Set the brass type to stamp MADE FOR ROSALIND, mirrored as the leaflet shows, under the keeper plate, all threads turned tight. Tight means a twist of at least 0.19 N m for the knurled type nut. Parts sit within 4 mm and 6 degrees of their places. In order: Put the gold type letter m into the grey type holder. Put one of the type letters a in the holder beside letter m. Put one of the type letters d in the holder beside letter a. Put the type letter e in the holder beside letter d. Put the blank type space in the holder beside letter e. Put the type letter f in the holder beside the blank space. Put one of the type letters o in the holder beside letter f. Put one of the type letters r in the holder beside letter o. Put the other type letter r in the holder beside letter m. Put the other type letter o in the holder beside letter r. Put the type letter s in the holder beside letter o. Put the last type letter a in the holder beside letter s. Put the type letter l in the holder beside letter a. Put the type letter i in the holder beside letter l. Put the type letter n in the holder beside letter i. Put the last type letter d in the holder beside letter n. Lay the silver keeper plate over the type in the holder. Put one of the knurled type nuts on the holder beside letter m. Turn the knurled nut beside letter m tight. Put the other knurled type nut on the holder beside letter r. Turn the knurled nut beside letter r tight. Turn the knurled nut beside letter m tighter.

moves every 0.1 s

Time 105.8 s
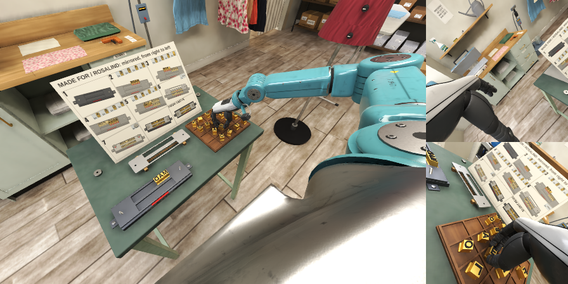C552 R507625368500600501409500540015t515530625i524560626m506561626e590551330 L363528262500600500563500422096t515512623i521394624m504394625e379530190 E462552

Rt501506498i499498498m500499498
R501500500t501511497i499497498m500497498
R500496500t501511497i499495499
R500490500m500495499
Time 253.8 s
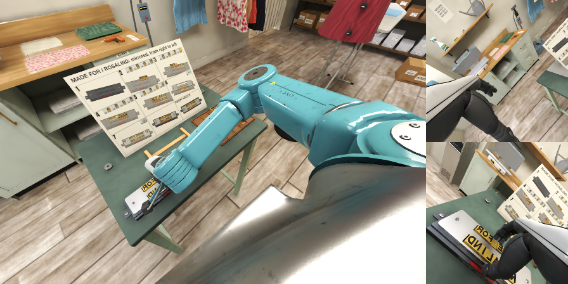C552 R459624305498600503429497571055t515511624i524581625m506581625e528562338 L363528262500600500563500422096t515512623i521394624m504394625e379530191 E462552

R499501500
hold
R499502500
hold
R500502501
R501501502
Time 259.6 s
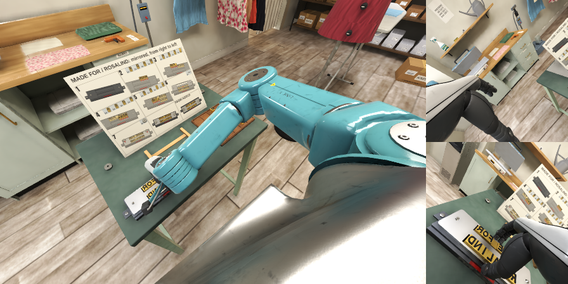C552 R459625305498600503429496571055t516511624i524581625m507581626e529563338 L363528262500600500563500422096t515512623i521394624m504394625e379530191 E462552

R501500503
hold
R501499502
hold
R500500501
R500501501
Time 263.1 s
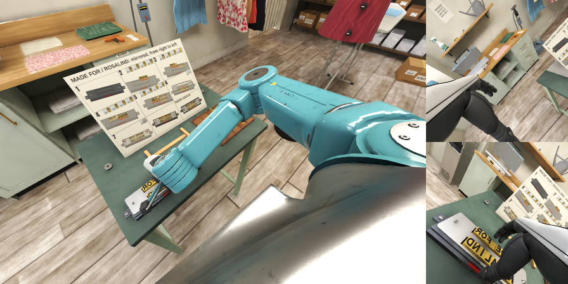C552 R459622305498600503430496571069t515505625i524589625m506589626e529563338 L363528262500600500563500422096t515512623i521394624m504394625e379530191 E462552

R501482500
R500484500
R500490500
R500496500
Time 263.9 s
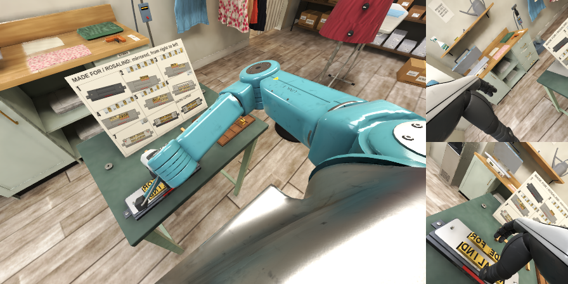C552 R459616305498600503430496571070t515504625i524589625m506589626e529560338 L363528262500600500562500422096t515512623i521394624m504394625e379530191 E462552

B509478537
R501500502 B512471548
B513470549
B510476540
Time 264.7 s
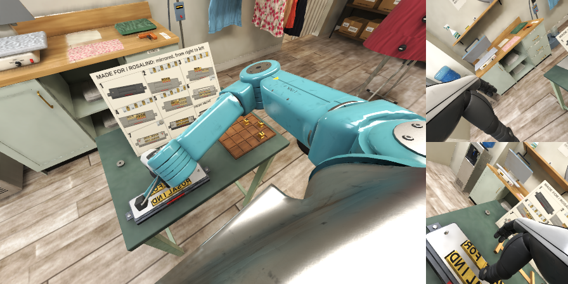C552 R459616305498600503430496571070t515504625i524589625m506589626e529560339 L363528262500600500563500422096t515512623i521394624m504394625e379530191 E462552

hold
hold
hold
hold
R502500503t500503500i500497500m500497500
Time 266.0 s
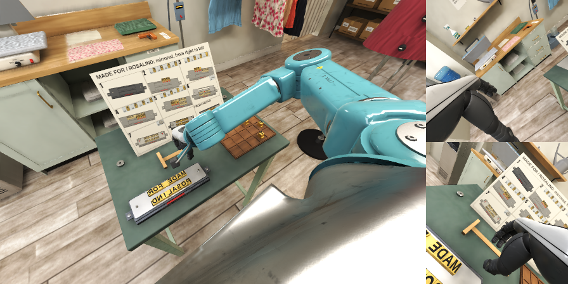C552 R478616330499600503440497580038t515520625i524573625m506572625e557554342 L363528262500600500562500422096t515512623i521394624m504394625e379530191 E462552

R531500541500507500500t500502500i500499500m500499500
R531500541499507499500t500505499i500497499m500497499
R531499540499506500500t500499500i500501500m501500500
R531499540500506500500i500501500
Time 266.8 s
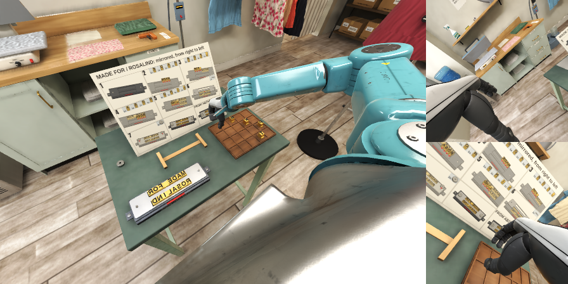C552 R504616365500600501458499591034t515522624i524572625m506572625e585548333 L363528262500600500563500422096t515512623i521394624m504394625e379530191 E462552

R531500541500507500500
R531500540500507500500
R531500540500507500500
R531500540500507500500
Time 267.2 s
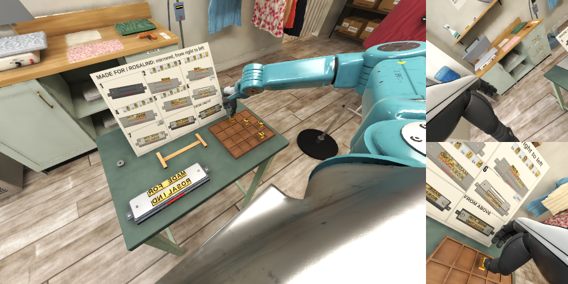C552 R517616383500600501467499595034t515522624i524572625m506572625e590546331 L363528262500600500563500422096t515512623i521394624m504394625e379530190 E462552

R529500540500506500500
R519499540500505500500
R506499541500504500500
R490500542500503500500e469501518
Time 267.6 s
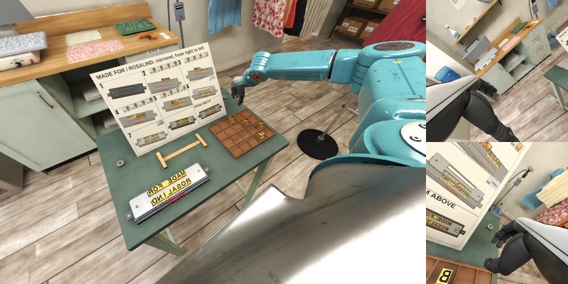C552 R525616401500600500475500597034t515522624i524572625m506572625e586546333 L363528262500600500563500422096t515512623i521394624m504394625e379530191 E462552

R479501542
R473502541
R474506537
R480511527
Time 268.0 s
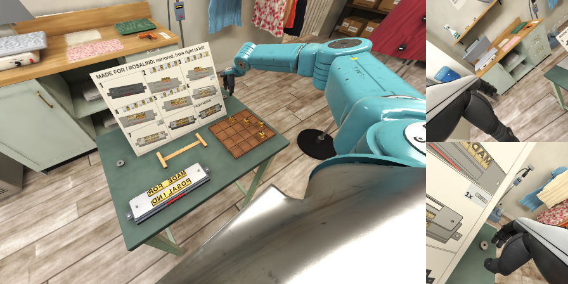C552 R516617418500600499476501597034t515522624i524572625m506572625e567549341 L363527262500600500563500422096t515512623i521394624m504394625e379529191 E462552

R487514517
R493512508
R497507503
R500504501
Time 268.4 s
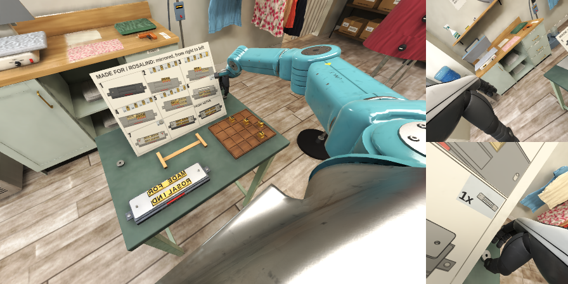C552 R512621423500600500476500597034t515522624i524572625m506572625e558552342 L363528262500600500563500422096t515512623i521394624m504394625e379529191 E462552

R500503500
R499503500
hold
hold
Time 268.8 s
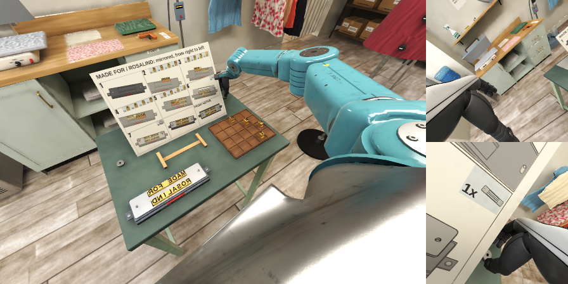C552 R512622423500600500476500597034t515522624i524572625m506572625e557553342 L363528262500600500563500422096t515512623i521394624m504394625e379529191 E462552

hold
R500504500
R501509500
R500513500
R500514500t500502500i500498500m500498500
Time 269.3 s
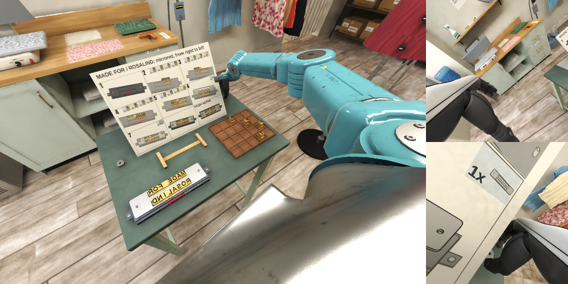C552 R512626423500600500476500597034t515522624i524572625m506572625e556555342 L363528262500600500563500422096t515512623i521394624m504394625e379529191 E462552

R500511500t500505500i500496500m500496500
R500506500i500496500
R500502500t500504500i500496500m500496500
Rt500503500i500496500m500496500
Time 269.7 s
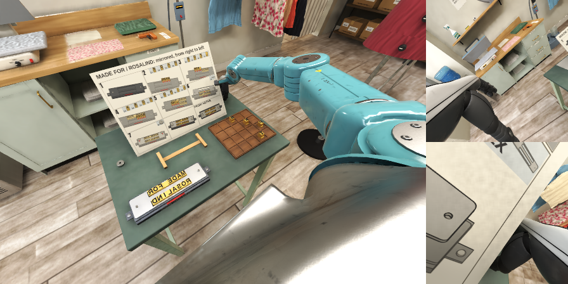C552 R512629423500600500476500597025t515527624i524567625m506567625e555556341 L363528262500600500563500422096t515512623i521394624m504394625e379529191 E462552

Rt500503500i500496500m500496500
Rt500504500i500496500m500496500
Rt500499500i500496500m500501500
Ri500495500
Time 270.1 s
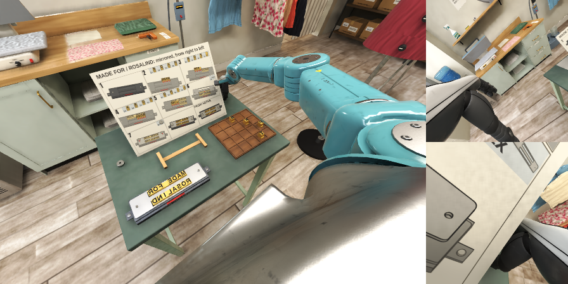C552 R512629423500600500476500597021t516529625i524563625m506565625e555556341 L363528262500600500563500422096t515512623i521394624m504394625e379529191 E462552

Rt500503500i500499500m500498500
Rt500509498i499499499m500496499
Rt500507498i499501499m500497499
R500498500i500499499
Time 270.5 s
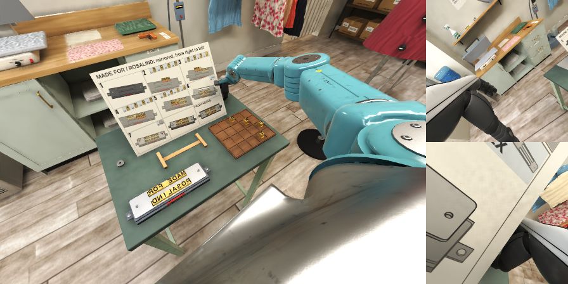C552 R512629423500600500476500597019t515530624i524563625m506565625e555556341 L363528262500600500563500422096t515512623i521394624m504394625e379529191 E462552

R500493500t500505499i500497499m500497499
R500484500t500506499m500496499
R500477500
R503474502t501507499e508484501
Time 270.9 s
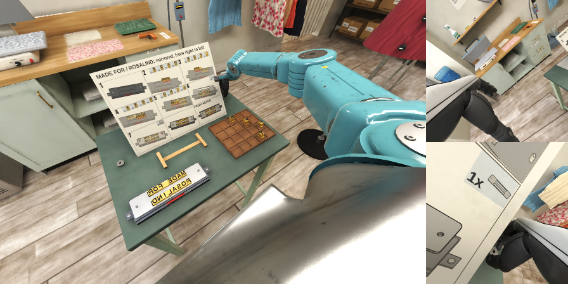C552 R512623423500600500476500597019t515530624i524563625m507564625e557553342 L363528262500600500563500422096t515512623i521394624m504394625e379529191 E462552

R506476504t501507498i499497499
R514484509t501508498m500496498
R519493513i499496499
R517499511
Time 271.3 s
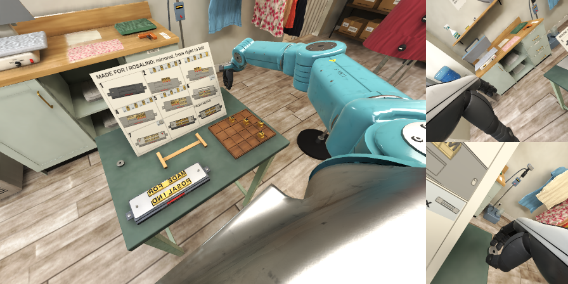C552 R517616427500600500476500597018t516530624i524563625m507564625e559550342 L363528262500600500563500422096t515512623i521394624m504394625e379530191 E462552

R510500507t501509498m499495499
R505499504
Rt501510497i499495499
Rm500495498
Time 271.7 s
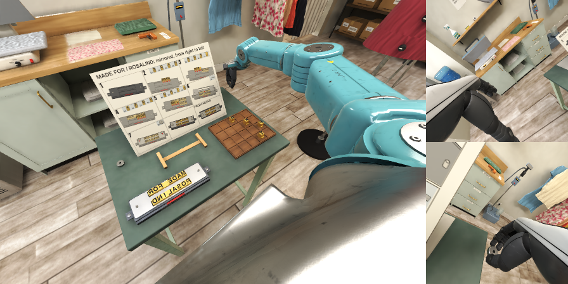C552 R520615429500600500476500597018t516530624i524563625m506564625e558551342 L363528262500600500563500422096t515512623i521394624m504394625e379530191 E462552

hold
B499501500
R500500500 B492506500
B481515500
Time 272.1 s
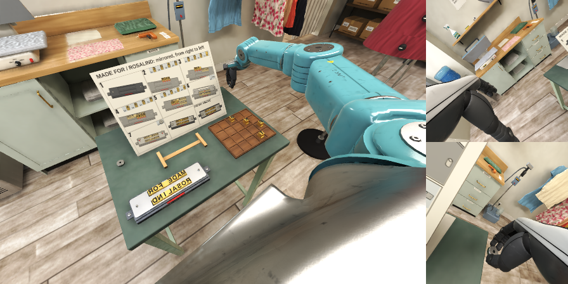C552 R520616428500600500476500597018t516531624i523563625m506564625e558551341 L363528262500600500562500422096t515512623i521394624m504394625e379529190 E462552

B470524500
Rt500509498 B466528500
B469525501
B478517501
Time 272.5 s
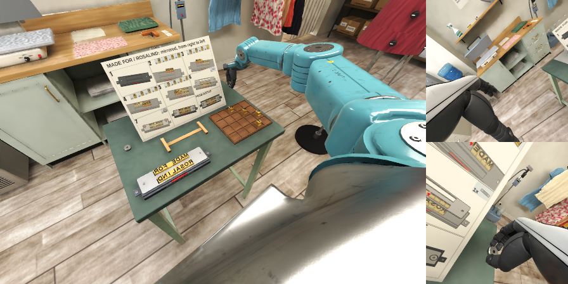C551 R520615429500600500476500597018t516530624i523562625m506564625e558551343 L363528262500600500563500422096t515512623i521394624m504394625e379530192 E462552

B490507500
hold
hold
hold
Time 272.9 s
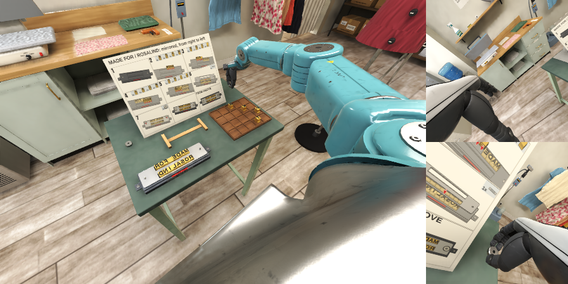C552 R520616429500600500476500597018t516530624i523562625m506564625e558551342 L363528262500600500562500422096t515512623i521394624m504394625e379530190 E462552

hold
hold
hold
hold
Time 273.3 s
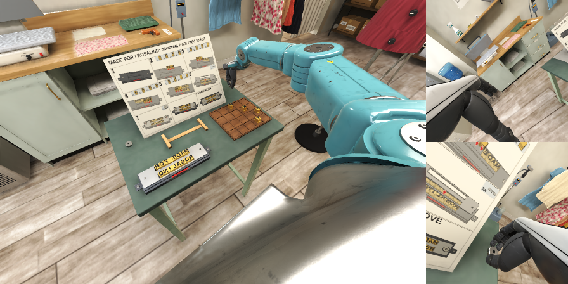C552 R520616429500600500476500597018t516530624i523562625m506564625e558551342 L363528262500600500563500422096t515512623i521394624m504394625e379529190 E462552

hold
R503499496
R506500491
R513500480500498500500
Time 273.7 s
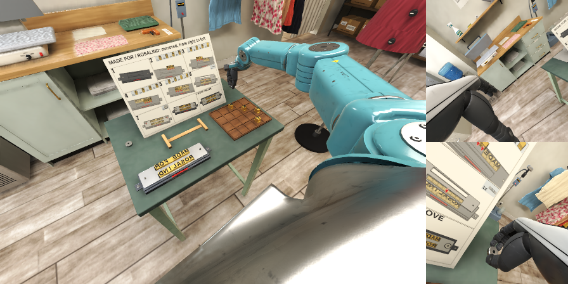C552 R521616427500600500476500597018t516530624i523562625m506564625e562550342 L363528262500600500563500422096t515512623i521394624m504394625e379530190 E462552

R517500470500495500500
R513500465500486500500
R503500465499475500500
R494500468499465500500
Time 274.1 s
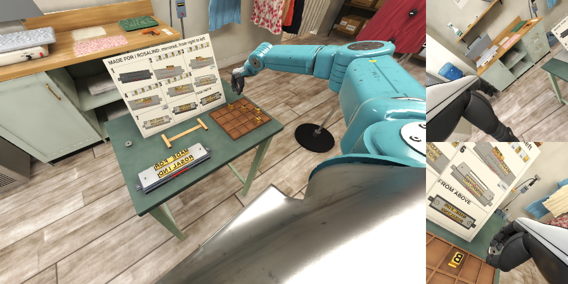C552 R526616413500600501457500590018t516530624i523562625m506564625e579548336 L363528262500600500562500422096t515512623i521394624m504394625e379530191 E462552

R488501471499459500500
R486501473499457501500
R485500474499457501500
R484500473500456501500
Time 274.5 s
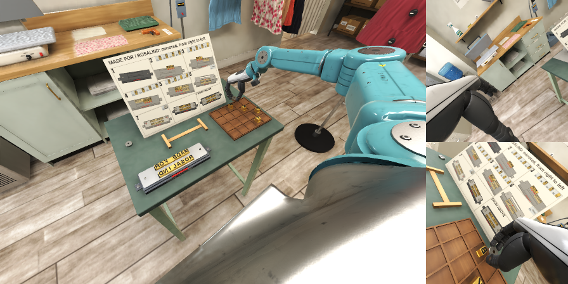C552 R521616401500600500413500549018t516530624i523562625m506564625e582550335 L363528262500600500563500422096t515512623i521394624m504394625e379530191 E462552

R484500473500456501500e485505507
R484500473499456500500
R484499473499456500500
R484501472499456500500
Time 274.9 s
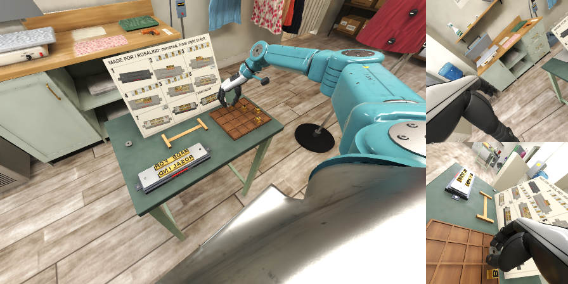C552 R515616389500600500401500486018t516530624i523562625m506564625e574552338 L363528262500600500563500422096t515512623i521394624m504394625e379529191 E462552

R484501472500456500500
R484500473500457501500t499509497
R485500473499457500500e467500508
R485500473499456500500e466499507
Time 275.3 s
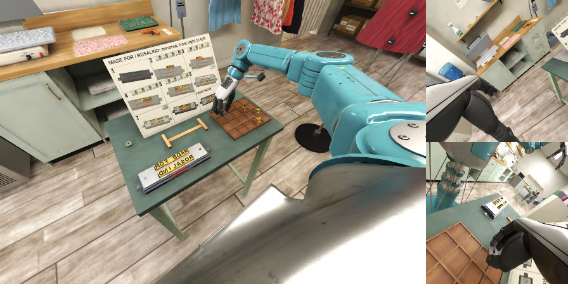C552 R509616378500600500429500429018t515530624i523562625m506564625e562554341 L363528262500600500563500422096t515512623i521394624m504394625e379529191 E462552

R484500473500456500500e468500505
R484500472500457500500e470500504
R485500472499457499500e471500502
R485500473499457499500e474500500
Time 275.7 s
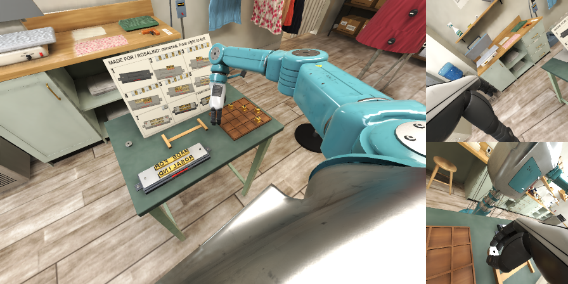C552 R503616366500600500487500401018t514530624i523562625m506564625e550554342 L363528262500600500563500422096t515512623i521394624m504394625e379530191 E462552

R485501473500458500500e477499501
R485500473500458500500e479498500
R485500473500457500500e479498499
R485500473500457500500t502510498i500496499m500495498e479495499
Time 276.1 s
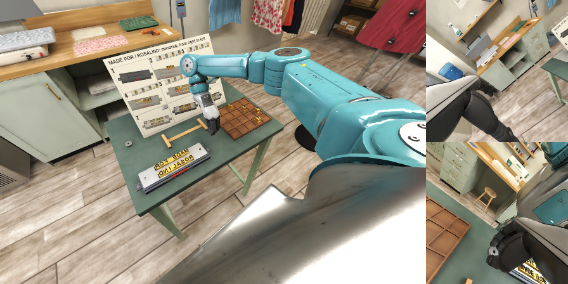C552 R496616354500600500549501413018t514530624i523562625m506564625e540553342 L363528262500600500563500422096t515512623i521394624m504394625e379530191 E462552

R485500473500458499500e479489499
R485500473500458499500e478484499
R486500473500459500500e477482498
R488500476499464500500e480483497
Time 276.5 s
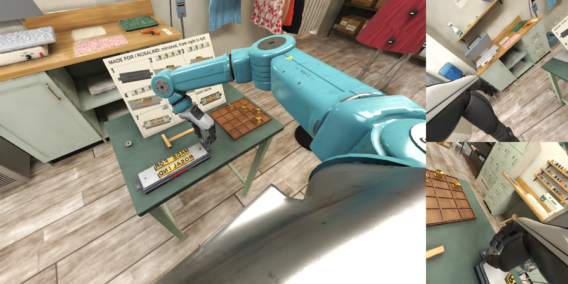C552 R490617342500600501592500460018t515530624i524562625m506564625e531547341 L363528262500600500563500422096t515512623i521394624m504394625e379529191 E462552

R491500481499471500500e484489497
R494501489500482500500
R497501495500492500500
R499502499
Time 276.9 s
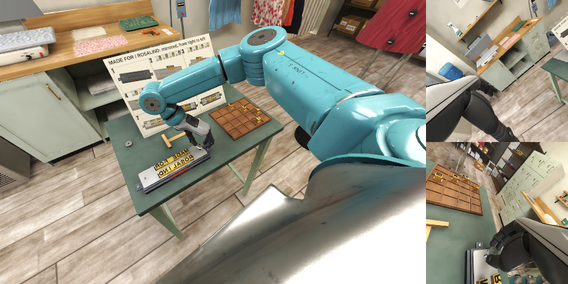C552 R487617336500600500599500489018t515530624i524562625m506564625e527544340 L363528262500600500563500422096t515512623i521394624m504394625e379530191 E462552

R500503500
hold
R500501500500500500500
hold
hold
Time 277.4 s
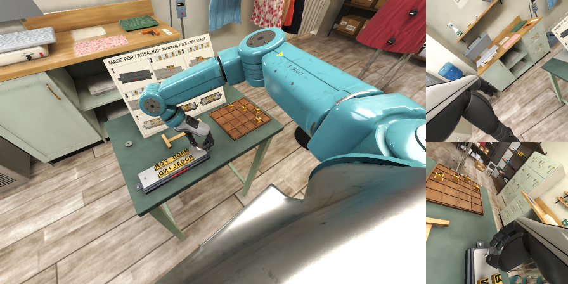C552 R487618337500600500599500489018t515530624i524562625m506564625e526545340 L363528262500600500563500422096t515512623i521394624m504394625e379530191 E462552

hold
R499501500
R499503501
R499505501
R500505501
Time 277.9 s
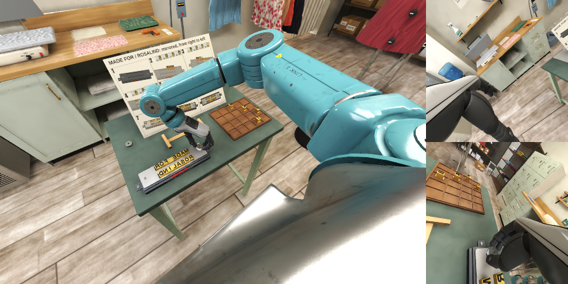C552 R487619337500600500599500489018t515530624i524562625m506564625e526546340 L363528262500600500563500422096t515512623i521394624m504394625e379530191 E462552

R500505500
R500504500
R500504500
R500503500
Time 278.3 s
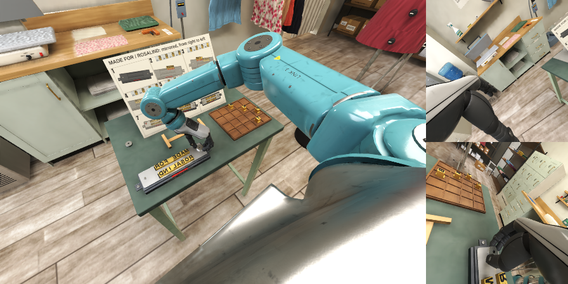C552 R487621337500600500599500489018t516530624i524562625m506564625e526547340 L363528262500600500563500422096t515512623i521394624m504394625e379530191 E462552

R500503500
R500502500
R500502500
R500503500
R500500500
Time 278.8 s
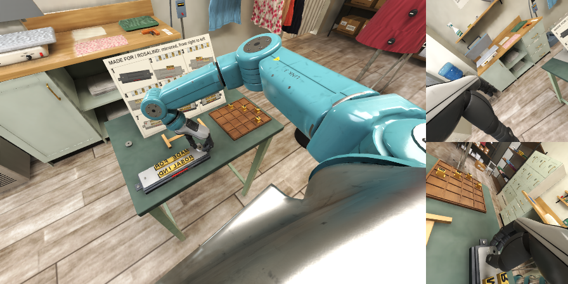C552 R487622337500600500599500489018t516530624i524562625m506564625e525547340 L363528262500600500563500422096t515512623i521394624m504394625e379530191 E462552

hold
hold
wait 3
R500500500500513500500
R500500500500528500500t501511497i499494498m500495498
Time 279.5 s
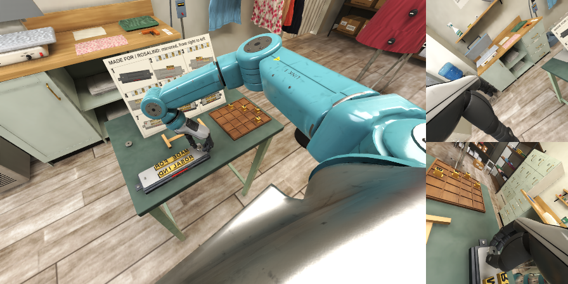C552 R487622337500600500598500482018t515530624i524562625m506564625e526548340 L363528262500600500563500422096t515512623i521394624m504394625e379530191 E462552

R500501500500538500500t501512497m500494498
R501501500500542501500e513505503
R501500499500543501500i498494498
R500500499500543500500
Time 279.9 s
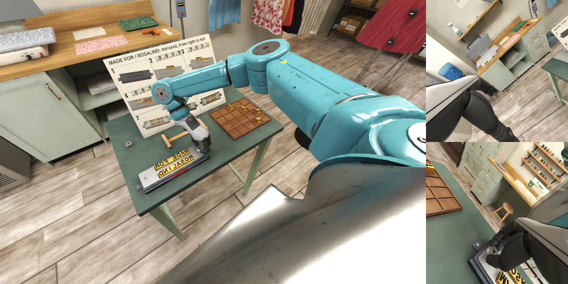C552 R487622337500600501570501429018t515530624i524562625m506563625e532550341 L363528262500600500563500422096t515512623i521394624m504394625e379530190 E462552

R500501499499544500500
R500501499499544500500e531501503
R500500499500544500500t501511497m500496499
R500500499500543500500t501512496m500495498
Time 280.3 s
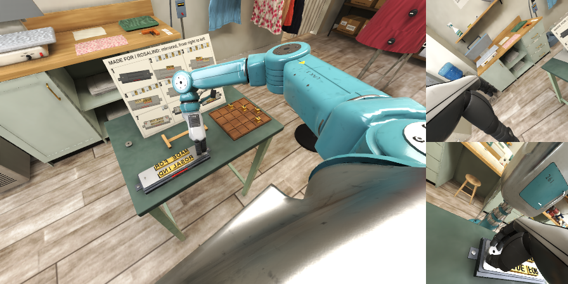C552 R487622337500600500512500401018t516530624i523562625m506563625e544551343 L363528262500600500562500422096t515512623i521394624m504394625e379530190 E462552

R500500499500543501500t501510497i499495498m500496498e539499499
R500500499500544501500t500509498i499496499m500497499
R500500500500544500500
R500500500500544500500t501510498e536493494
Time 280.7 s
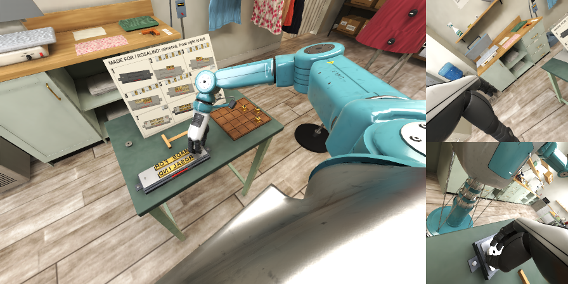C552 R487622337500600501449501414018t515530624i523562625m506563625e561551342 L363528262500600500562500422096t515512623i521394624m504394625e379530190 E462552

R500501500500544501500t502511497m500496499
R500501500500543501500t502512496i499494498m500495498
R500501500500539500500m500494498
R500501500499535500500
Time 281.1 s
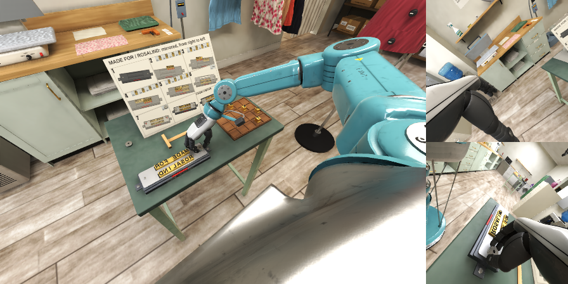C552 R487622336501600501408501461018t515530624i523562625m506564625e574547339 L363528262500600500563500422096t515512623i521394624m504394625e379530191 E462552

R500501499499533500500t501512497
R500501499500532500500
R500500499500532500500
R500501500500534500500
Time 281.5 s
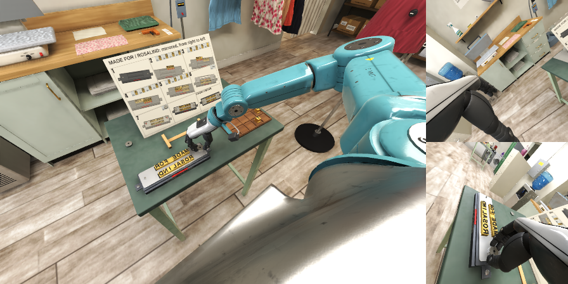C552 R487622336501600500400501508018t514530624i523562625m506564625e578547337 L363528262500600500563500422096t515512623i521394624m504394625e379530191 E462552

R499501500500537500500
R499501500500541500500
R499501501500543500500
R499500501500544500500t504512497
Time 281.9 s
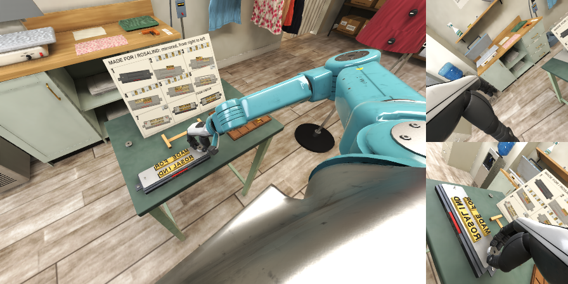C552 R487622336500600500421500562018t514530624i523562625m506564625e575553337 L363528262500600500563500422096t515512623i521394624m504394625e379530191 E462552

R499500500500545500500e466515509
R499501501501545500500
R499501501501545499500
R500500500500543499500
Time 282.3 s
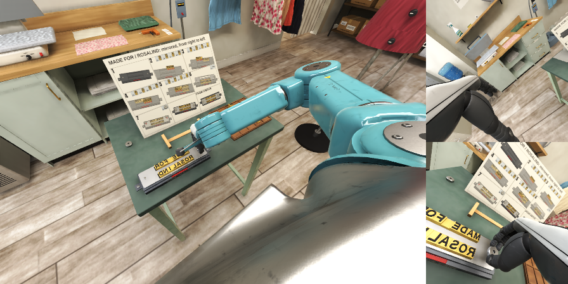C552 R487622336499600500476500597018t515530624i523562625m506563625e560561340 L363528262500600500563500422096t515512623i521394624m504394625e379530191 E462552

R500500500500539499500e462515500
R500500500500530498500
R500500500500516498500
hold
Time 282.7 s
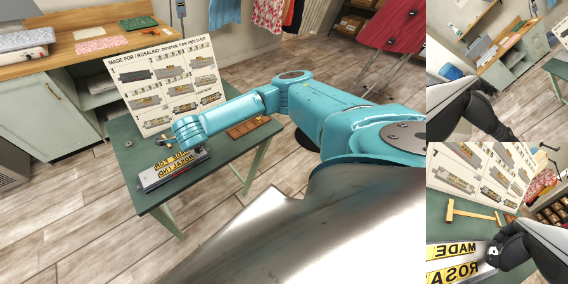C552 R487622337500600500518500598018t515530624i523562625m506564625e549566339 L363528262500600500563500422096t515512623i521394624m504394625e379529191 E462552

hold
R500500500500497500500t502511497i499495499m500495498
R500500500500491500500t501504499i500498499m500498499
R500501500500472500500t500499500i500500499m500501500
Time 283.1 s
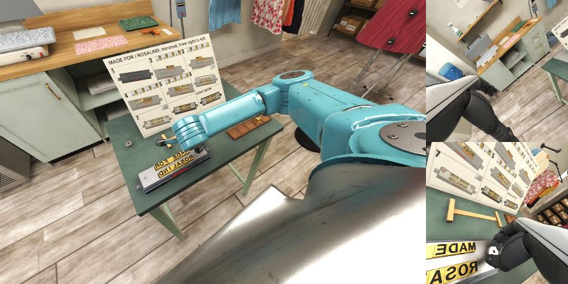C552 R487622337500600500513500599018t516530624i523562625m506564625e550565339 L363528262500600500562500422096t515512623i521394624m504394625e379530191 E462552

R499501500500453500500i500501500
R500500500500445500500t499499500i500502500m500502500e550476497
R501500500500443500500t499498500i500503500m500502500
R501500500499443500500t499496500i500505500m500505500
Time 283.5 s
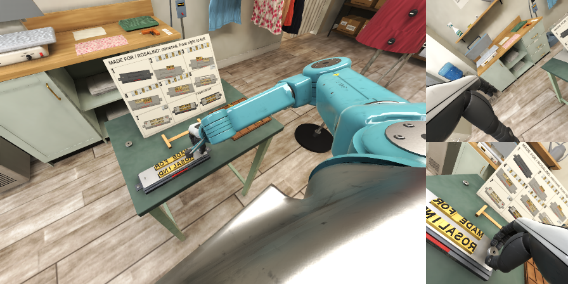C552 R486622336501600500441500581023t516527625i523564625m506566625e569557339 L363528262500600500562500422096t515512623i521394624m504394625e379530191 E462552

R501500500499445500500t499494499i500506500m500505500e530475493
R501499501499454501500t500496500i500505501m500504500
R500499501499463501500
R500500500500467500500
